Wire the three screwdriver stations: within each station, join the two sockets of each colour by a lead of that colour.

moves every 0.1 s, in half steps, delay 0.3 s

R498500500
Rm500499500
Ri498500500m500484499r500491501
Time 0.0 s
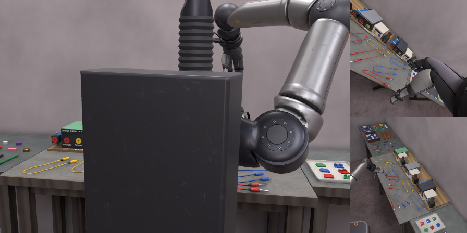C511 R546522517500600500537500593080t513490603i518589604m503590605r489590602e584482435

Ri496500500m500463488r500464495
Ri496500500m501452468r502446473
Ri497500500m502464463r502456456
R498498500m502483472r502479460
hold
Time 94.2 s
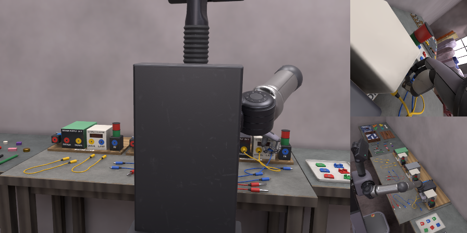C511 R603604602500600497600500492000t513535590i515547591m505537553r492536547e596522542

R501498511
R502500504
R503500501
R503500496
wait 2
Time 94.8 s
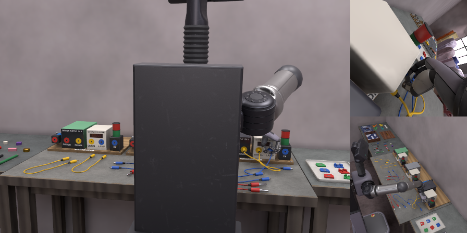C511 R603604602500600498600500492000t513535590i515547591m505537553r492536547e596522542

hold
hold
R500498500t502512492i502488492
R500494500500502500500t501503497i501496497m500499504r500498503
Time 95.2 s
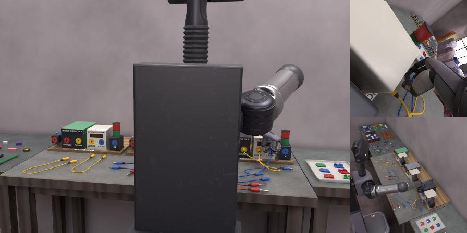C511 R603604601500600498600500493000t514534590i516547591m505537553r492536547e597521541

R500482496501508502500t500492501i499506500m500498506r500497506
R501466493502520504500t500488501i499510501m500500506r500499505
R501450484503542505500t500488501i498511501m500500505r500499505
R503440474503566510500t500493501i499506501m500501504
R507442459506588513500t500498500i499501500
R512450447510602515500r500500501
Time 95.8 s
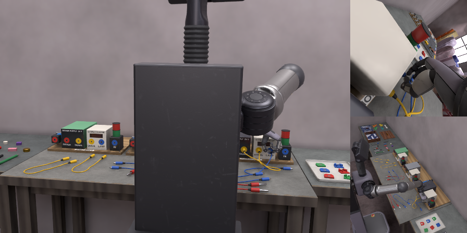C511 R603602601499600498599501489002t514529590i515551591m505536558r492534552e597520541

R514472438511610514500
R517492434513614514500
R514520438516616510500
R511540446517614507500
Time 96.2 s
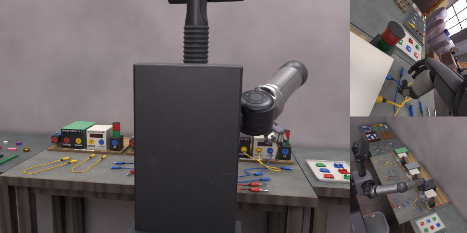C511 R604594596493600504585508448011t514522591i514557592m505537562r492534555e600518538

R506554462516604506500
R501558475514590502500
R499554485511568499500
R498544492508550498500
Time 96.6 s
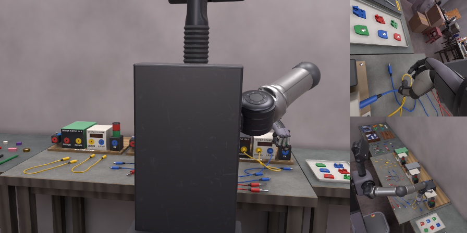C511 R607595586493598518535520408011t514522590i514556592m505537562r492534555e607519531

R499532494504530500500
R498522496
R499512498
R497506499
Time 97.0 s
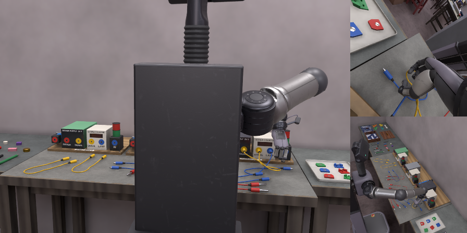C511 R608604583502596526493526404011t514522590i514556592m505537562r492534555e611523529

hold
hold
hold
R505510511487500500500
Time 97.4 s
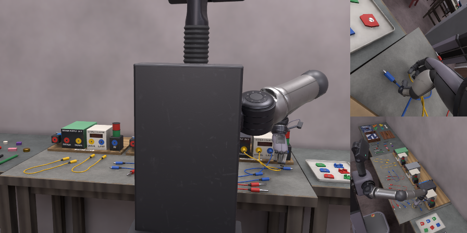C511 R608607583504596527486527405011t514522590i514556592m505537562r492534555e612525529

R510524524474500502500
R511536532466500503500
R508538530469500504500
R503530519
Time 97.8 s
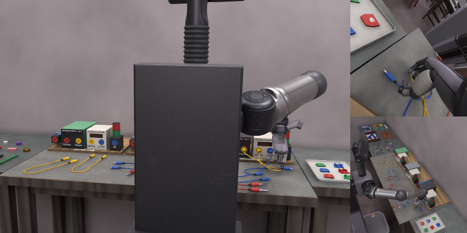C511 R609608583504597524486524404011t514522590i514556592m505537562r492534555e611525530

R501520506
hold
R499504498500500500500
hold
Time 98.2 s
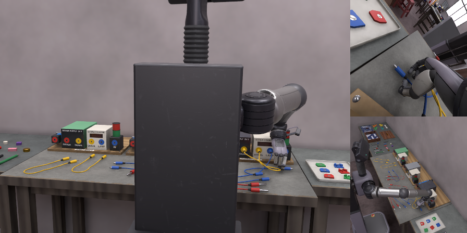C511 R610614587501600508486508401011t514522590i514556592m505537562r492534555e601537542

hold
hold
R499496498t500504500i500496500
Rt500505500i501495500
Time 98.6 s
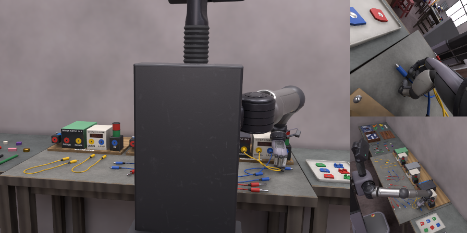C511 R610615587501600507486507401011t514522590i514556592m505537562r492534555e600539542

R499494498i501495500
Ri501495500
Ri500495500
R497498499t500501500i500495500
Rt500502500i500495500
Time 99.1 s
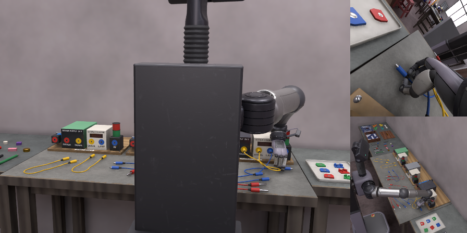C511 R610615587501600507486507401005t514526590i515552592m505537562r492534555e600538542

Rt500503500i501495500
Rt500504500i501496499
Rt500504500i500499500
Rt501503498i501496497m500500499
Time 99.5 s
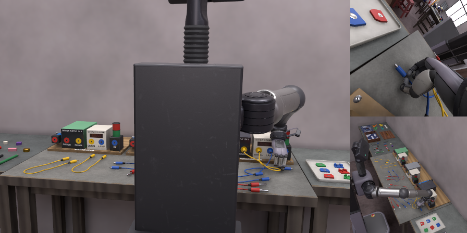C511 R610615587501600507486508401001t514528591i515547592m505537562r492534555e600538542

Rm500500498r500500498
Rt501504498i501494497m500500497
Rr500500498
Rt500506498m500500498r500501498
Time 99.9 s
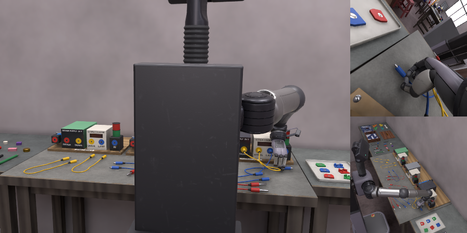C511 R610615587501600507486508401000t514530591i516545592m505537562r492534555e600538542

Rt501507497i501495497m500500498
Rt501508496i501494496m500500498r500501498
hold
Rt501509495i501492495m500500498r500500498
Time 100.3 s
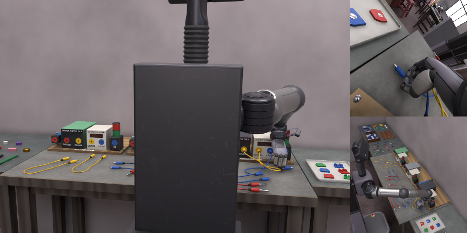C511 R610615587501600507486508401000t515530591i516543592m505537559r492534553e600538542

hold
Rt501505498i501496498m500500499
R499498498t501500500i500499500m500500501r500500501
Rt500498500i500502500
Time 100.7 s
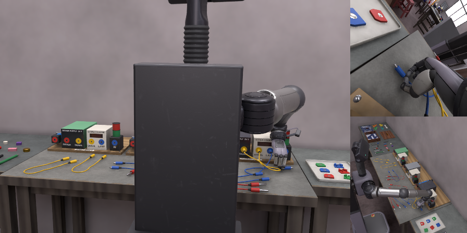C511 R610615587501600507486508401000t515530591i516543592m505537557r492535551e600538542

Rt500497500i500503500
Rt500495500i500505500
Rt500492500i499510500m500500502r500500501
Rt499494500i498510500m500500503r500499503
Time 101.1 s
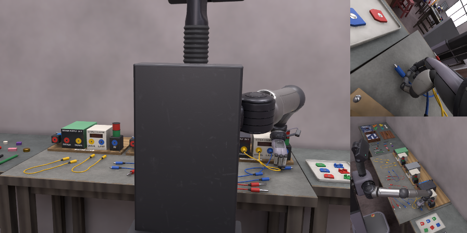C511 R610615587501600507486508401000t515529591i516543592m505537557r492535551e600538542

Rt499497500m500500504r500499503
Rr500499503
Rt500501500m500500502
hold
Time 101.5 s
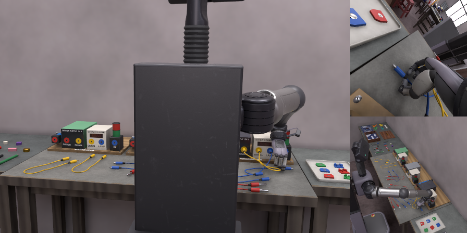C511 R610615587501600507486507401010t515522591i515553592m505537559r492535552e600538542

Rr500500501
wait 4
R503498501t501505500i501495500
R505500502
R505500502t500504500i500495500
Ri501495500
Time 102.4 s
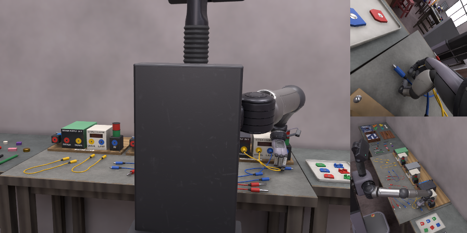C511 R610615587501600507486508401011t514523591i514556592m505537562r492534556e600538542

Rt500501500i501495500
R499498498t500501500i501495500
Rt500502500i500495500
Rt500504499i500495499
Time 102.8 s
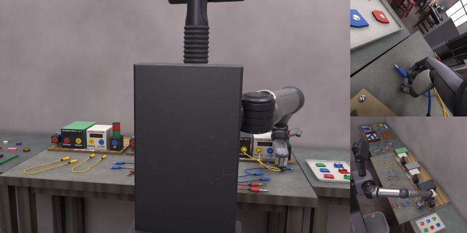C511 R611615588501600507486508401003t515527591i515550592m505537562r492534556e599539543

Rt500504499
Rt500502498
Rt501505497i501495497m500500498r500500498
Rt501509495i502491494m500500497
